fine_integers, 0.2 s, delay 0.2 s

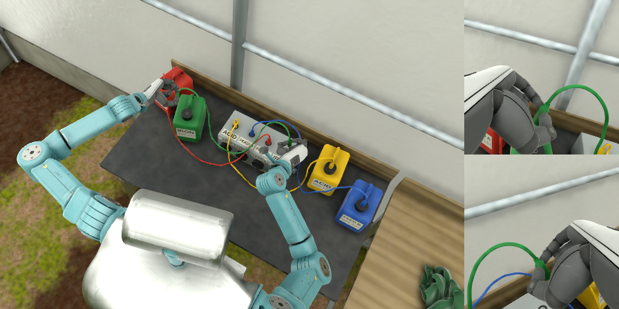R 604 -41 1074, 66 50 -56, 66 -75 10, 2, tips 18 34 106, 18 57 108, 7 45 62. L 550 356 1103, 46 -67 -58, -85 -53 -6, 3, tips 18 -34 106, 18 -58 108, 7 -45 62. Base. Camera -94 -188 2305, 40 21 -89, 50 -86 3
60427,-4145,107440,-23857,-9776,-13213,243,1759,3391,10613,1835,5747,10760,669,4520,6215,54981,35558,110255,21544,-12398,11609,275,1800,-3362,10642,1837,-5775,10770,662,-4499,6245,0,0,0

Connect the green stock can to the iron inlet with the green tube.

63990,-2763,99770,-22542,-7182,-15140,0,1864,4394,10104,2048,4646,10062,672,4445,6261,57377,34473,103463,20110,-10339,13428,0,1900,-3863,10442,1936,-5273,10481,664,-4502,6235,-2,-1,1
